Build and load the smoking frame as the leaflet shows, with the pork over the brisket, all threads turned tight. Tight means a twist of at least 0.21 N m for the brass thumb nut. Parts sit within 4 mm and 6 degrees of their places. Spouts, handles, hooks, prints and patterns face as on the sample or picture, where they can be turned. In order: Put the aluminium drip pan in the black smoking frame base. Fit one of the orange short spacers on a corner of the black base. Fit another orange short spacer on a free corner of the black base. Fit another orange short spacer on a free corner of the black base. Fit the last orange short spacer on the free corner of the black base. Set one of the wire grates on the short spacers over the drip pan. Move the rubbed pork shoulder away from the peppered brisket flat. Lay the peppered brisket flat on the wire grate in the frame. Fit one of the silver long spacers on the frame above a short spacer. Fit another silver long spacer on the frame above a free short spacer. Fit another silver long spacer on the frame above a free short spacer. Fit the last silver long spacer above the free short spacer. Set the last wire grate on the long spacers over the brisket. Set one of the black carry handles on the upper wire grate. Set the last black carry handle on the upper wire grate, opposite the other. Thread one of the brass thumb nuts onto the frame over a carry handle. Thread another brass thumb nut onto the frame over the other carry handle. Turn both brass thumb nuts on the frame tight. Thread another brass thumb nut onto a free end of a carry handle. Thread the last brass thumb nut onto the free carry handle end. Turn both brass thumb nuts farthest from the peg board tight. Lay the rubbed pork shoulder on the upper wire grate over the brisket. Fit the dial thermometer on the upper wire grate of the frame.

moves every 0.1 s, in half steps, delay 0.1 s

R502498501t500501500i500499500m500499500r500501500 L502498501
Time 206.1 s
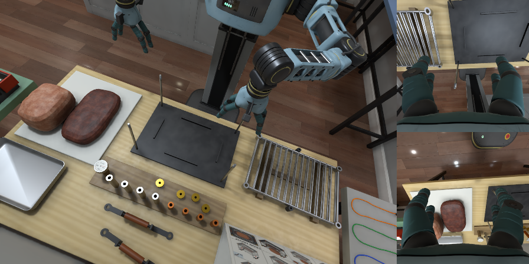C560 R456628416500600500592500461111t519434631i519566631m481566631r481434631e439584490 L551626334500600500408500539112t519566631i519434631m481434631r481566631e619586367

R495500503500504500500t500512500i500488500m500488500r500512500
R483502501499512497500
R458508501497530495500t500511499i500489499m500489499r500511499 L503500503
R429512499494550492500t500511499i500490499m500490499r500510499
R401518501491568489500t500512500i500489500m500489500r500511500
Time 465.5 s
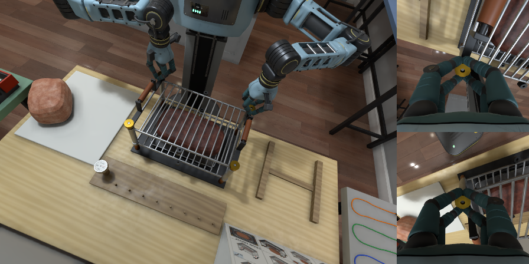C560 R485636384500600500563500423000t519493630i519508629m481506630r481494630e415593412 L567636353501600500403500526000t519506630i519493630m481493630r481507630e635589388

R501498503500664500500 L499500502499664502500
R501498503498664499500 L499500502500664500500i500512494m500511495r500488494
R501500503498664499500 L499500502500664500500
R501500503498662499500e500500500 L499500502500664500500
R501498503498662499500 L499500502500662500500
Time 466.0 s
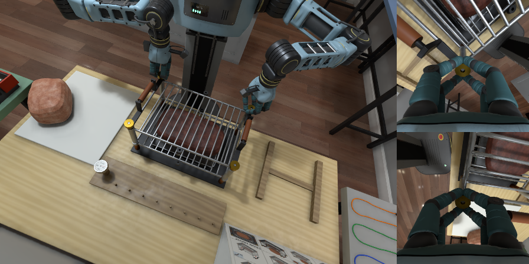C560 R485636384500600500462500408000t519493630i519508629m481506630r481494630e415594412 L567636353500600500477500597000t519506630i519493630m481494630r481507630e635589388

R501498503498662499500 L499500502500662500500e502496501
R501498503500664500500 L499500502500662500500
R501498503500656500500 L499500502500656500500
R501500503500616500500 L499500502500616500500
R501498503498570499500 L499498502500570500500
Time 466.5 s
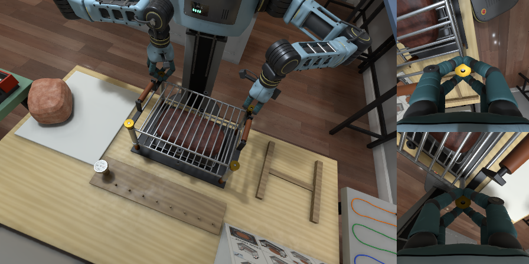C560 R485636384500600500401500484000t519493630i519508630m481506630r481494630e416594412 L567636353500600500571500571000t519506630i519493630m481494630r481507630e635589388

hold
Rt499505498i500492497m500491496r500508496
Rt499504499i500494498m500493497r500507497
R501498503500500500500
Li500512495
R501498503500496500500t500501499i500497498m500497498r500502498 L499498502500496500500t500498499i500507497m500506497r500493497
R501498503500484500500t500494500i500503500m500504500r500495500 L499496504500486500500t500505500i500497499m500496499r500503499
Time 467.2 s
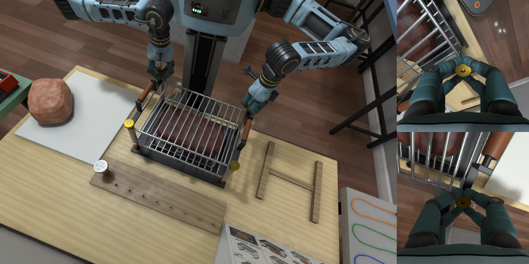C560 R485636384500600500400500498000t519493630i519509630m481507630r481494630e415594412 L567636353500600500579500561000t519507630i519493630m481494630r481507630e635589388

R501496503500446500500t500490501i500508501m500510501r500490501 L499496504500446500500t500510501i500490501m500490501r500509501
R501496503500402500500t499490501i500508501m500511501r500489502 L501496504500404500500t500510501i500489501m500489501r500510500
R499498502500368500500i500507501m500510501 L501496504500368500500i500490501m500490502r500510501
R497500501500350500500t500498500i500503500m500507500r500496500e498494499 L499498502500350500500t500502500i500495500m500496500e500496500
R497500501500342500500m500502500r500499500 L499498502500342500500i500499500m500499500r500502500
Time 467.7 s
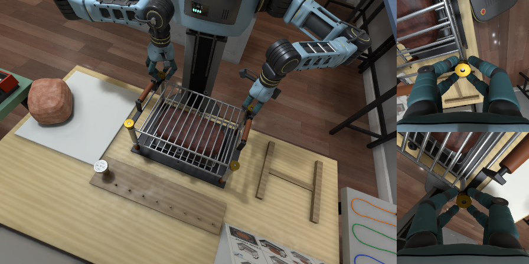C560 R485635384500600500413500451018t518483631i519517631m481518631r481483631e416594412 L567635353500600500542500591019t519518631i519483631m481483631r481517631e635589388

R499500502500340500500m500499500 L499498502500340500500r500499500
R499498502500340500500i500499500m500498500 L501500503500340500500i500501500
R499500502500340500500m500498500 L501500503500340500500
R499500502500340500500 L501500503500340500500
R499500502500340500500e500494500 L499498502498338499500
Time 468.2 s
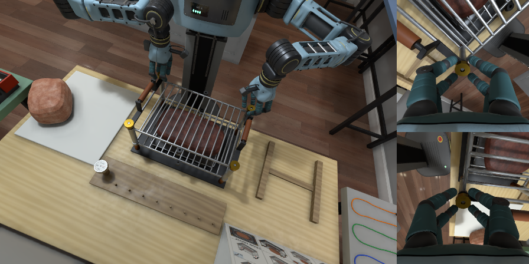C560 R485635384500600500510500400018t519483631i519517631m481517631r481483631e415594412 L567635353500600501434500575019t519517631i519483631m481482631r481517631e635589388

R499498502500340500500 L499498502498338499500
R499498502500338500500 L499498502498338499500
R499500502500338500500 L499500504500340500500
R501500503500338500500 L499500504500340500500e497494497
R501500503499340502500 L499500502500340500500
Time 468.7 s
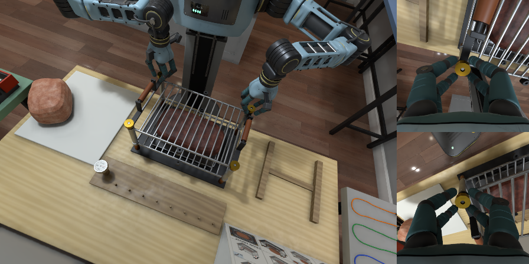C560 R485635384500600500587500450018t519483631i519517631m481517631r481483631e415593412 L567635353500600500401500490019t519517631i519483631m481482631r481517631e635589388

R501498503499340502500e501494496 L499498502500340500500
R499498502500340500500 L499498502500338500500
R499498502500340500500 L499498502500338500500
R499500502500340500500 L499498502500338500500
R501500503500338500500 L499500502500340500500
